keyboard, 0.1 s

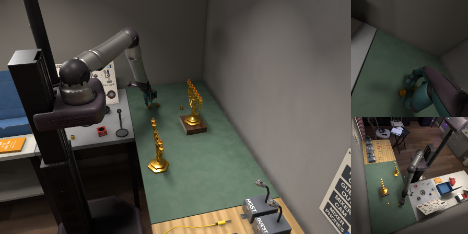R -173 970 1535, 0 100 0, 28 0 96, 36, tips 15 21 124, 24 72 125, 7 72 125, -10 40 66, -21 39 60. Base. Camera 1024, 0 58 82, 100 0 0

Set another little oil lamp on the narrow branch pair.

> f8
